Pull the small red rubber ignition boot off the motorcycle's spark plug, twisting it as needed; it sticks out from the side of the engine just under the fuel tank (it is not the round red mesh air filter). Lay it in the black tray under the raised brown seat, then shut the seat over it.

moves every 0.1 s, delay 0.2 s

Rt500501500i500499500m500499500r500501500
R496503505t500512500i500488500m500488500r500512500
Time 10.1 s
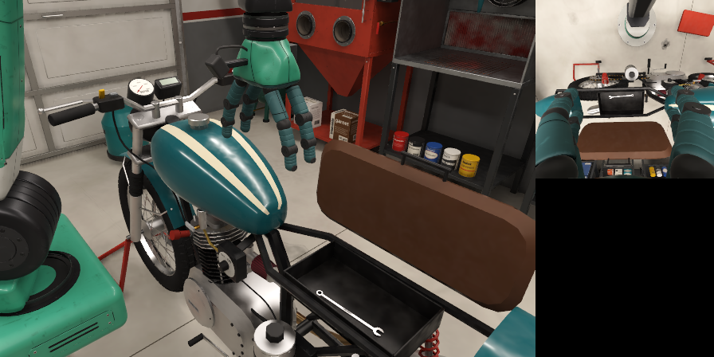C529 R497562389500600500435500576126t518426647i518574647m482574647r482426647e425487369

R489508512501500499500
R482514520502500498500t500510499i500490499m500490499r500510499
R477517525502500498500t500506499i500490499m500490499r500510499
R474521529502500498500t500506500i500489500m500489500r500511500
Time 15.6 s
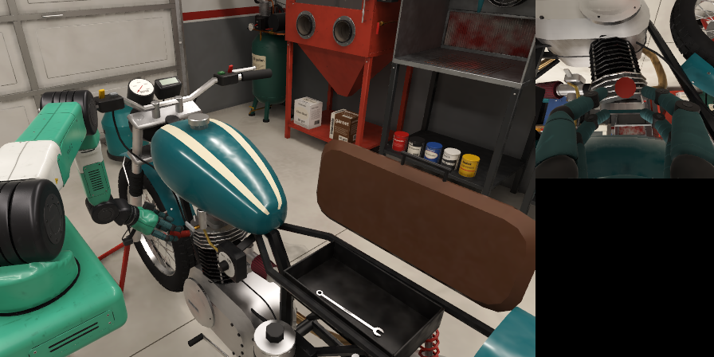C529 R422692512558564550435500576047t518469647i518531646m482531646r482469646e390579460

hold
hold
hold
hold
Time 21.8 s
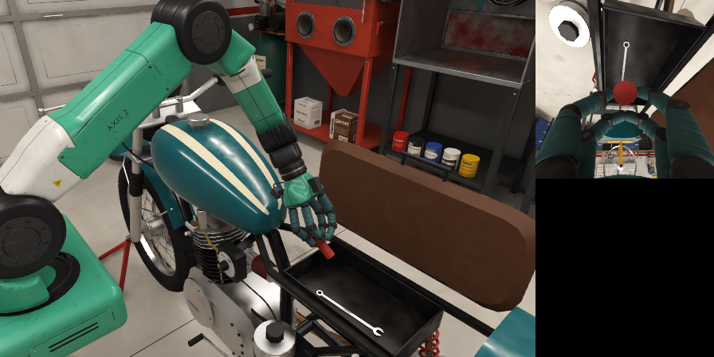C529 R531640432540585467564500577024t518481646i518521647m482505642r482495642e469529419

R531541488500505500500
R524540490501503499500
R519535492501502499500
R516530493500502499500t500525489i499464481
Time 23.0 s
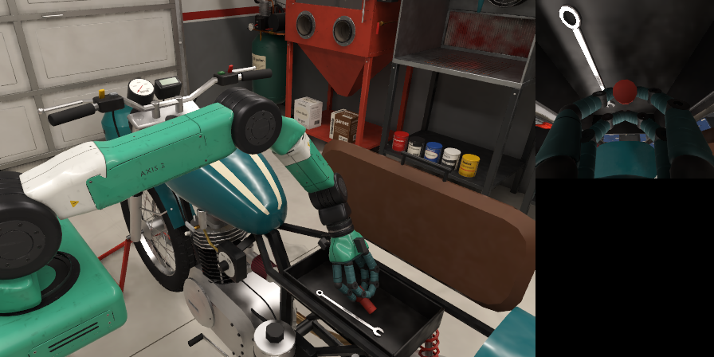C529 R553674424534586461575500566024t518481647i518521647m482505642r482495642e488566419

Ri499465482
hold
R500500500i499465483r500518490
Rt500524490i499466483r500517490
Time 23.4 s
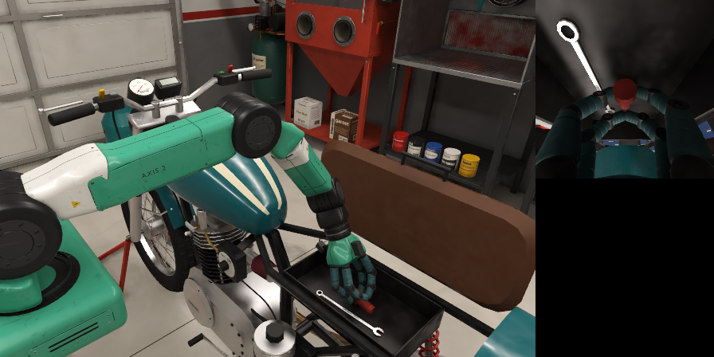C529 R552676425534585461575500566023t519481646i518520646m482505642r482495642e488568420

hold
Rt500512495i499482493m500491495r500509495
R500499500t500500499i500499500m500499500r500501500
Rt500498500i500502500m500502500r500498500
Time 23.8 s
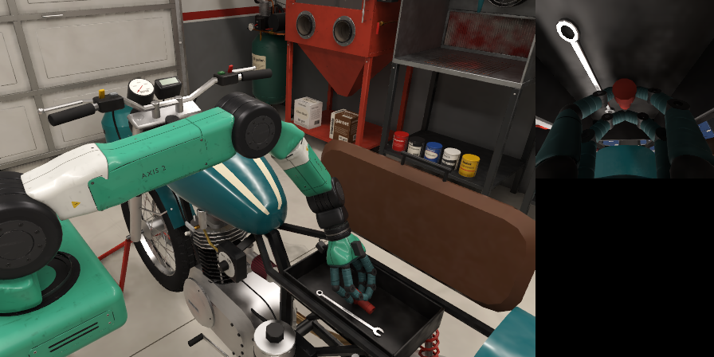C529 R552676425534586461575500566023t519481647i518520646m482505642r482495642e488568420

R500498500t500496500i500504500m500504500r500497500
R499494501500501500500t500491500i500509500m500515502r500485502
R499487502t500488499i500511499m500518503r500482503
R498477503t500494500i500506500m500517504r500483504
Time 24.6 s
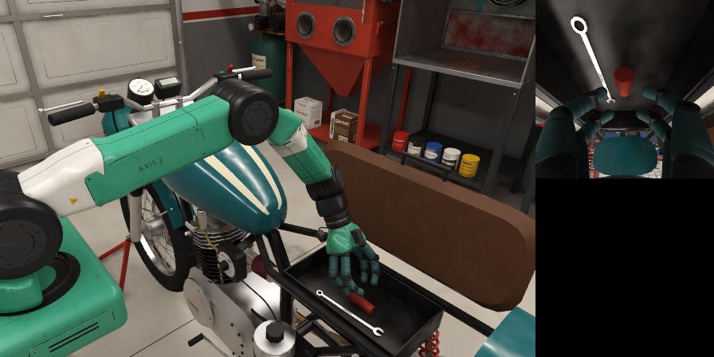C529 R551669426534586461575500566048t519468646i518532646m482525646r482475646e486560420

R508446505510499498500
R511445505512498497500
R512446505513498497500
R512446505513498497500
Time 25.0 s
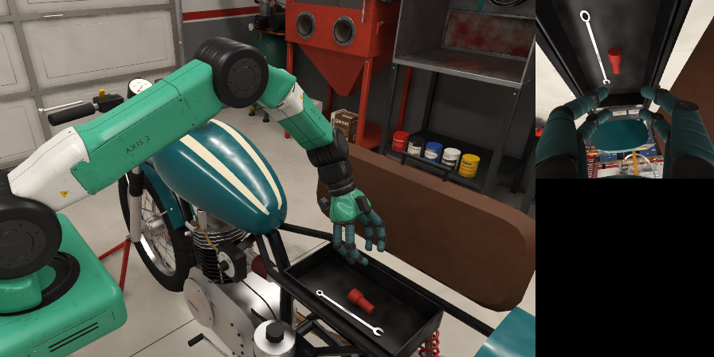C529 R553644429537588471574491567045t519470646i518530647m482529646r482470646e481541414

R513446505513498496500
R514448507513498496500m500501500
R517448509514497497500
R521452513514497497500
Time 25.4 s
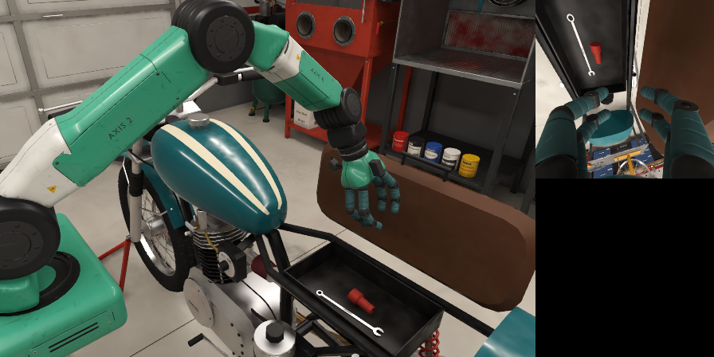C529 R558621432542590490571474566044t519470646i518530647m482529646r482470646e476526405

R525456518514498496500
R527464521513498496500
R527474522512498497500
R524483519510498497500
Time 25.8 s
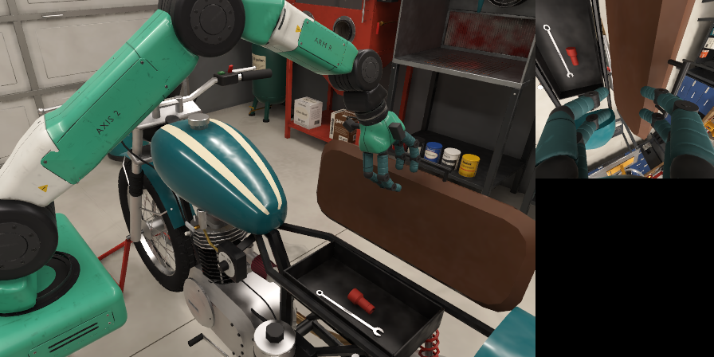C529 R565602437546588507567460562044t519470646i518530647m482530646r482470646e474520399

R518489515507498498500
R511492510504499498500
R505497504502500499500
R501499501
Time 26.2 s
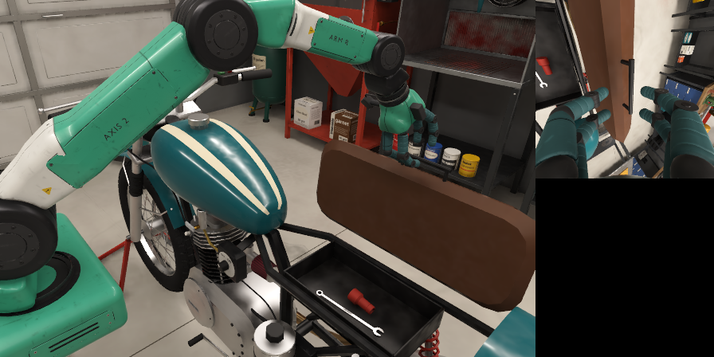C529 R577591447550584523564447556044t519470646i518530647m482530646r482470646e479525399

hold
hold
R504508502t500504500i500495500m500496500r500504500
R509516504
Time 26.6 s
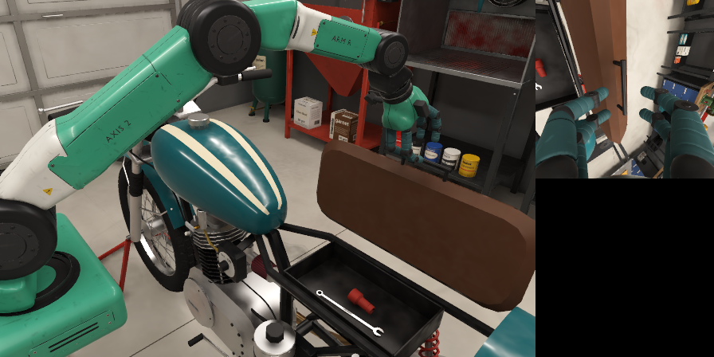C529 R578590448550583525563445555044t519470646i518530647m482530646r482470646e480526400

R512521505t500504500i500495500r500504500
R512520505t500504500i500495500m500496500r500504500
R510516504t500504500i500495500r500504500
R508513503t500504500i500495500m500496500r500504500
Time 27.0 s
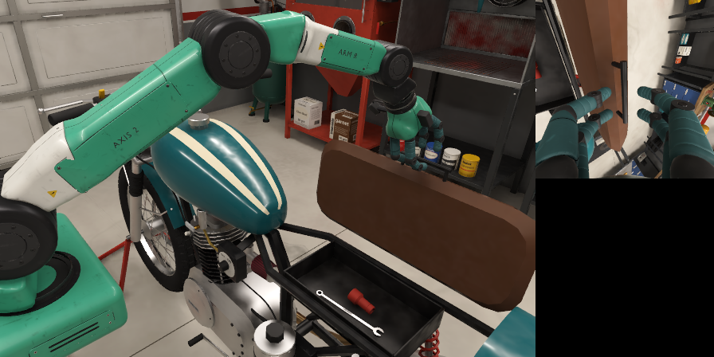C529 R581596449550583525563446555036t519474646i518526647m482526646r482474646e483531401

R505508502t500504500i500495500m500497500r500504500
R502504501t500504500i500495500m500496500r500504500
Rt500504501i500495500m500497501r500504501
Rt500504501i500495500m500497501r500504501
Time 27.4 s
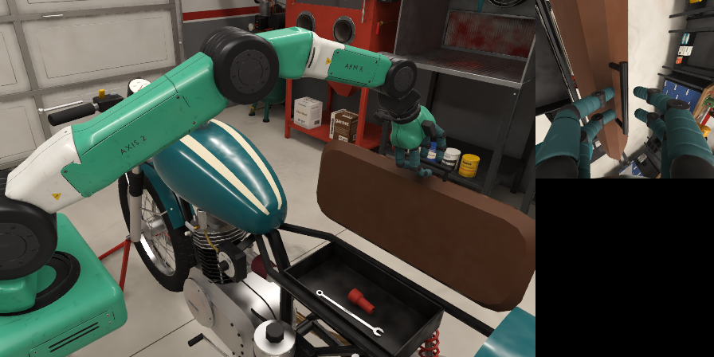C529 R585602451550583525563445555023t519480646i518519647m482522646r482479646e486537402

Rt500505500i500495500m500496500r500505500
Rt500506500i500495500m500495500r500506500
Rt500506500i500495500m500495500r500506500
Rt500505500i500495500m500495500r500505500
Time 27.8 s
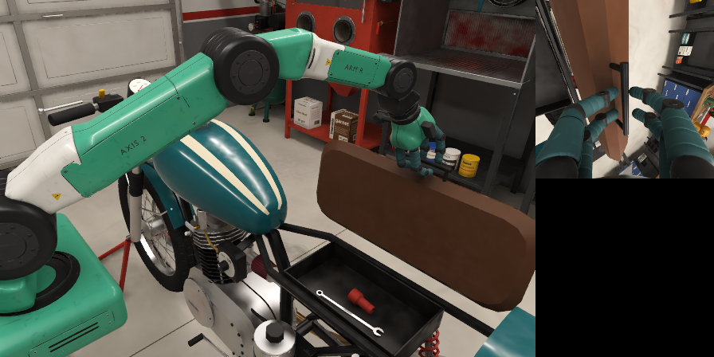C529 R585602451550583525563445555012t519486647i518514647m482518647r482484647e486538403

Rt500506500i500495500m500495500r500506500
Rt500506500i500495500m500495500r500506500
Ri500495500m500495500r500506500
R496500496500500499500t500502499i500498499m500498499r500503499
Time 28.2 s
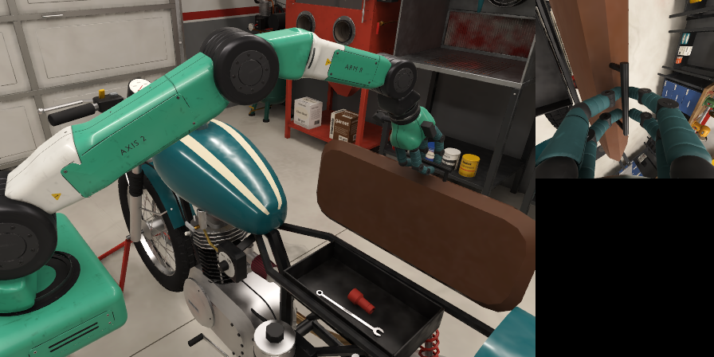C529 R585602451550583525563445555000t519493647i518508647m482512647r482490647e486538403

R490501491501501498500t500506496i500491495m500491496r500509495
R482500484502501497500t500511494i500483491m500483492r500516491
R474499477502501496500t500513493i500477488m500477489r500518490
R465500469502501495500i500478489
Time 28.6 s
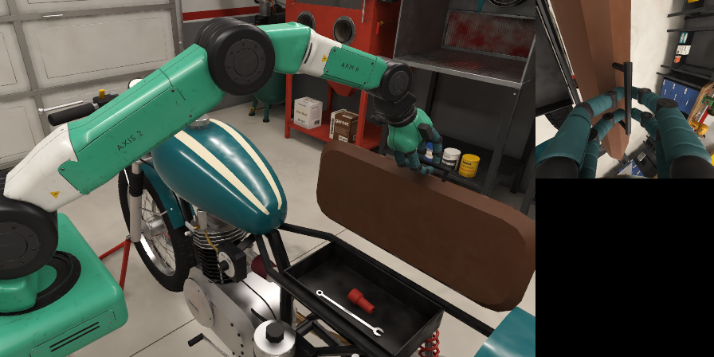C529 R583602449552581525562443554000t519496646i518509647m482514648r482495646e484534401

R460502465502502494500
R459506464502503493500
R459510464503502492500m500484492
R459515465503502493500
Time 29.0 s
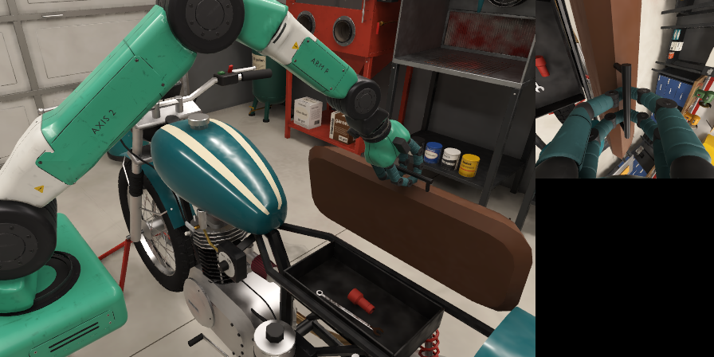C529 R569604437559576527558437551000t519497645i518507647m482507645r482498644e474517395

R460519465503503493500
R463524466503503493500
R465529468503502493500r500517491
R467533470504501494500t499510495i500481490m500488494r500516492
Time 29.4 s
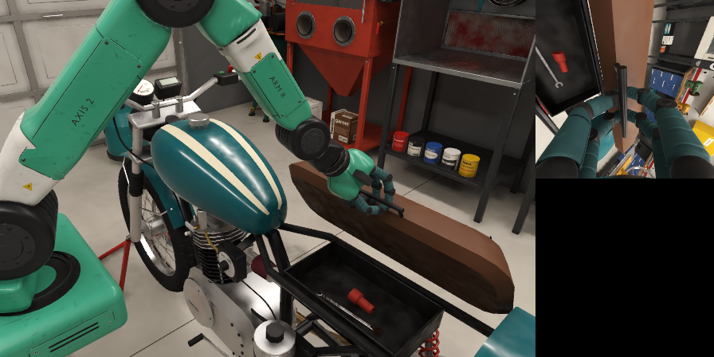C529 R552611422568568528553428546000t519497645i518507647m482504644r482495646e467508388

R470536473505500494500t499511494i500479489m500486493r500518490
R473538476505500494500m500487493
R475541477505499495500t500512494
R480540481505498496500
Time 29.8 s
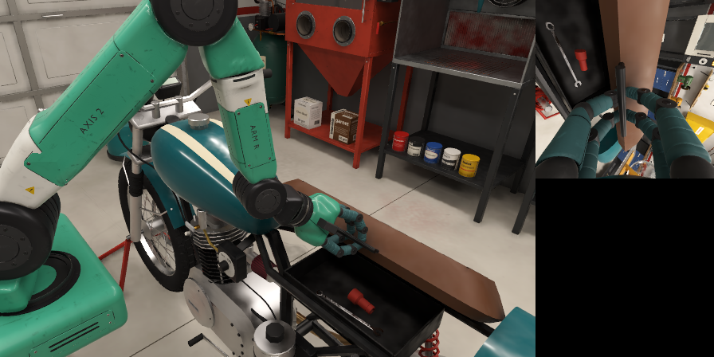C529 R539626411574559532546421540000t518497645i518507647m482504644r482494646e474513385

R483539484505498497500
R487535487504498497500
R489532490504498497500
R491527492503499497500
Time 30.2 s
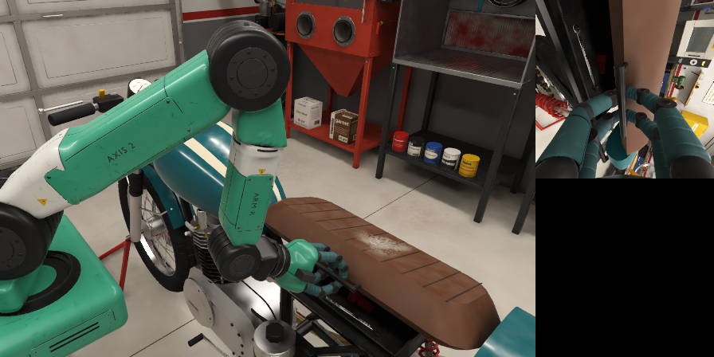C529 R531643404576552539540415535000t519495646i518506646m482504644r482493647e490532382

R493523493502499498500
R495519495502499499500
R496515496502499499500
R497511496
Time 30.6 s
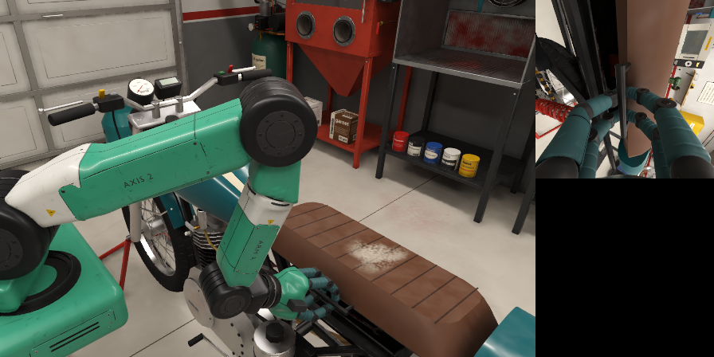C529 R528654401577547543536412531000t519495646i518506646m482504644r482493646e499550378

R497509497500500499500
R498506497500500499500
R498505498
R498504498501500500500
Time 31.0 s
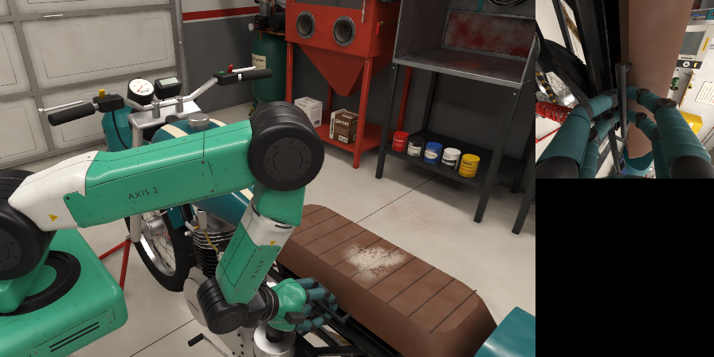C529 R527659401577545544535411530000t519495646i518506646m482504644r482494646e502558376

R498504498
R498504498
R498503498500500499500
R498503498
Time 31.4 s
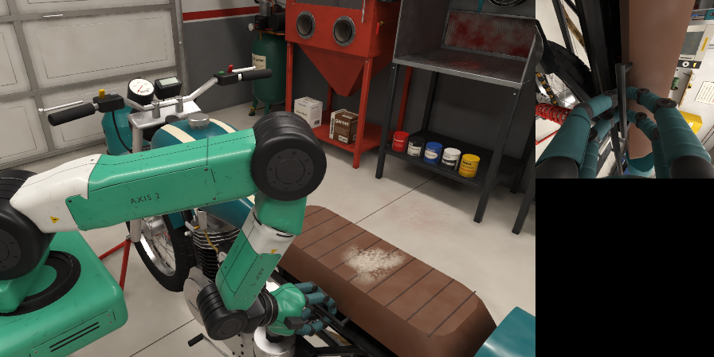C529 R527661401578544545534411529000t519495646i518506646m482504644r482494646e503562375

R498504498
R498504498500500500500
R498503498
R498503498500500500500
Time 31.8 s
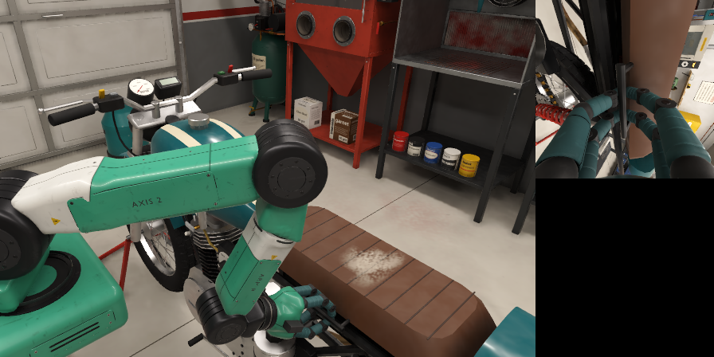C529 R527663401578543545533410529000t519495646i518506646m482504644r482494646e504564375

R498504498
R499504498500500500500
hold
R499502499
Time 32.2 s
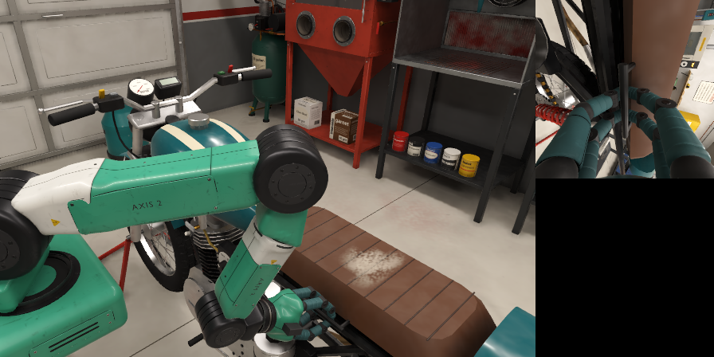C529 R527664400578543545533410529000t519496646i518506647m482506645r482495646e504566375

Rr500514492
R498500498t500512494r500513493
R494497496500499500500t500504497i500489494m500495497r500504497
R488494492501498501500t500486501i500509499m500513501r500485502
R480489486501496502500t500477501i500525500m500527502r500471502
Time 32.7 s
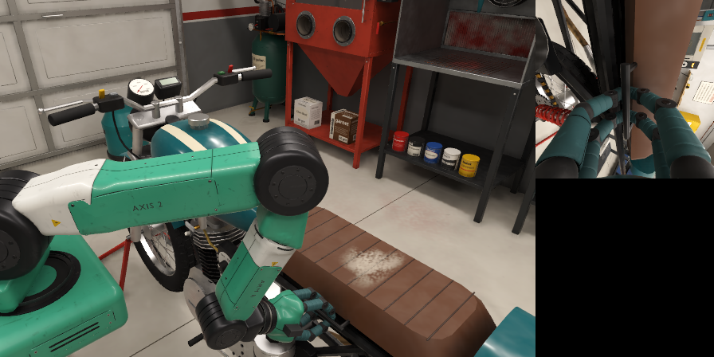C529 R527664400578543546533410529000t519496646i518507647m482505644r482498644e504567374

R474484480502495502500t500474501i500527501m500526500r500472500
R476482478503492502500t500482500i500521500
R478482477503491503500i500509500m500508500r500491500
R481483478502491503500m500502500r500498500
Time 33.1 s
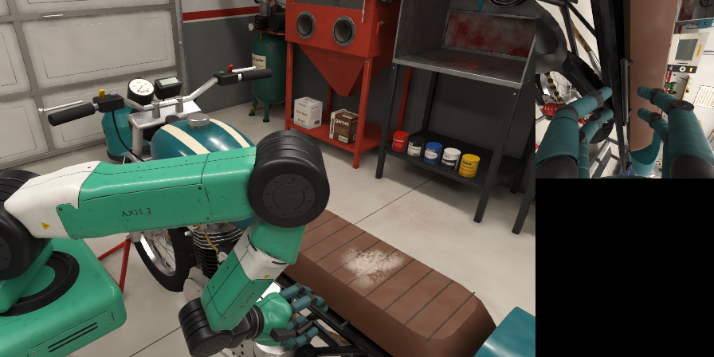C529 R518659394574543552533410528041t519472647i518529647m482530647r482470647e504564364

R485486483502493502500
R492493491501495501500
R497499497
hold
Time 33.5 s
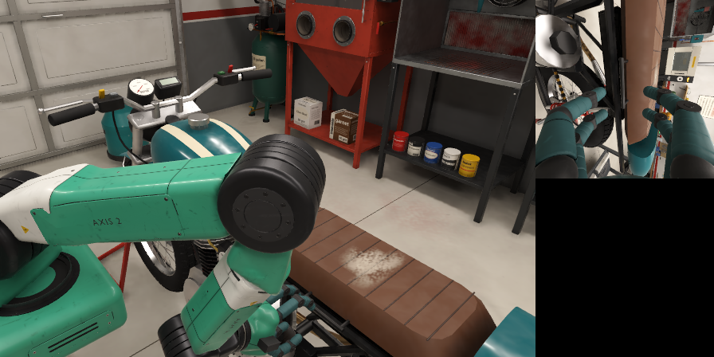C529 R511652386566544561533410528052t519466647i518534647m482535647r482465647e500556342

hold
hold
hold
hold
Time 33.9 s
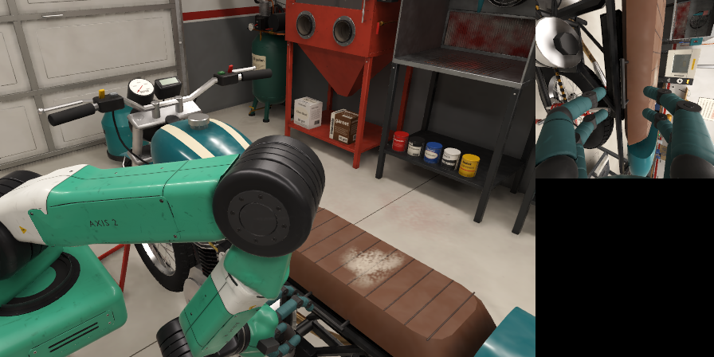C529 R510652386566544562533410529052t519466647i518534647m482535647r482466647e499556339

R501500500
hold
hold
hold
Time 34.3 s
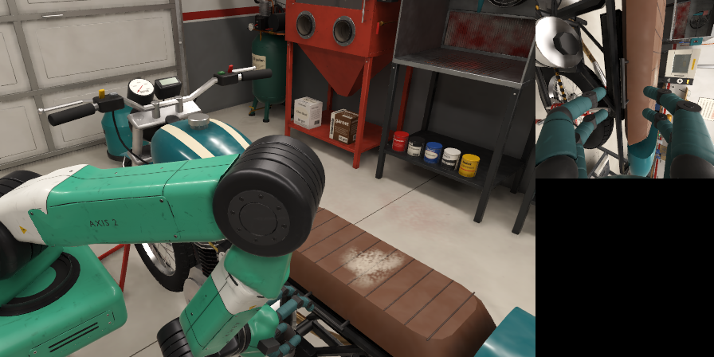C529 R510652386566544562533410529052t519466647i518534647m482535647r482466647e499556339

hold
hold
hold
hold
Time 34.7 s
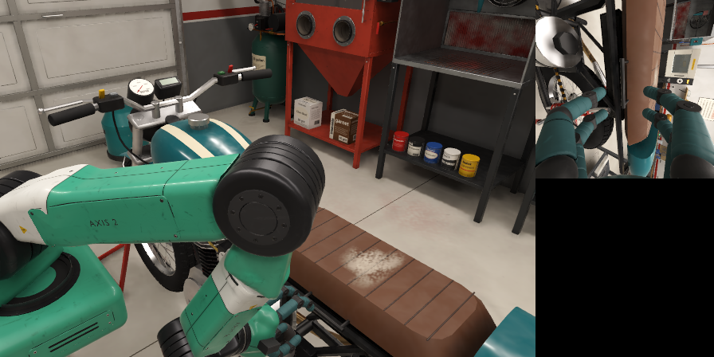C529 R511652386566544562533410529052t519466647i518534647m482535647r482466647e499555339

done
